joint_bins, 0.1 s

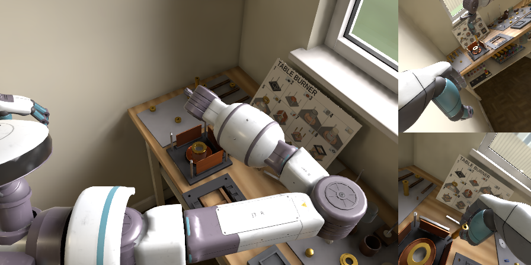R joints 103 83 -76 130 53 -102 105, 566 -473 175, 2 0 -100, 47 -89 1, 9, tips 21 44 152, 33 74 154, 9 73 153. L joints 67 47 -15 137 85 -98 5, 501 170 257, 1 0 -100, -49 87 0, 58, tips 21 -19 153, 30 -97 154, 6 -97 155. Torso joints 453. Base. Camera -247 -382 1100, 66 1 -75, 1 -100 0

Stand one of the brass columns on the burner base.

127 126 123 127 125 127 136 0 128 128 128 128 128 128 128 128 128 128 128 128 128 128 128 128 124 128 128 128 128 128 128 128 128 128 128 128 128 128
